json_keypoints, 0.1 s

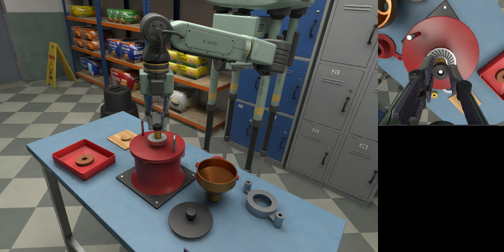R 760 97 200, 0 0 -100, 77 -64 0, 24. Camera 1177 531 512, -70 -54 -47, -63 78 5
{"arm": {"points": [759.7, 96.9, 319.5, 743.5, 111.2, 199.5, 777.0, 83.0, 199.6]}}

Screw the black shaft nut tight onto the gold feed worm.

{"arm": {"points": [759.7, 97.1, 319.5, 757.0, 106.5, 199.5, 763.4, 87.6, 199.6]}}
